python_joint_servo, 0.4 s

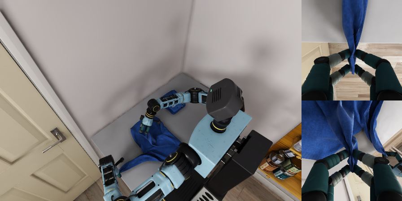R joints 61 9 -74 86 71 -70 -63, 437 135 140, -1 49 -87, -68 64 37, 0, tips 19 -10 129, 19 6 128, -19 8 129, -19 -8 129. L joints 32 87 -59 106 79 -64 20, 370 442 52, 1 0 -100, -100 0 -1, 1, tips 18 11 129, 19 -7 128, -19 -8 129, -19 8 129. Torso joints 745. Base. Camera -25 480 1146, 48 -44 -76, -69 -72 -2
right.servo_j([1.070, 0.161, -1.300, 1.503, 1.240, -1.218, -1.096])
right.gripper.move(0.000)
right.move_thumb(0.019, -0.010, 0.129)
right.move_index(0.019, 0.006, 0.128)
right.move_middle(-0.019, 0.008, 0.129)
right.move_ring(-0.019, -0.008, 0.129)
left.servo_j([0.560, 1.527, -1.038, 1.850, 1.386, -1.119, 0.354])
left.gripper.move(0.001)
left.move_thumb(0.018, 0.011, 0.129)
left.move_index(0.019, -0.007, 0.128)
left.move_middle(-0.019, -0.008, 0.129)
left.move_ring(-0.019, 0.008, 0.129)
torso.move(0.745)
base.move(0.000, 0.000, 0.000)

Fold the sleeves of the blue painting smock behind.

right.servo_j([1.045, 0.270, -1.234, 1.523, 1.284, -1.236, -1.001])
right.move_thumb(0.019, 0.008, 0.120)
right.move_index(0.019, -0.019, 0.112)
right.move_middle(-0.019, -0.018, 0.113)
right.move_ring(-0.019, 0.018, 0.113)
left.servo_j([0.560, 1.527, -1.038, 1.849, 1.386, -1.119, 0.355])
left.gripper.move(0.000)
left.move_thumb(0.018, -0.007, 0.120)
left.move_index(0.019, 0.018, 0.113)
left.move_middle(-0.019, 0.017, 0.113)
left.move_ring(-0.019, -0.017, 0.113)
